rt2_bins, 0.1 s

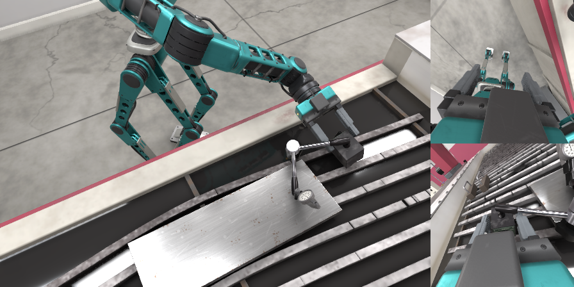R 677 -358 64, 73 -61 -30, -68 -65 -33, 57. L 346 -29 272, 0 0 -100, 0 -100 0, 94. Camera 559 -883 711, -21 54 -82, 95 31 -4

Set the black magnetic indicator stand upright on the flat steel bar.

0 128 128 128 128 128 128 100 128 128 128 128 128 128 0
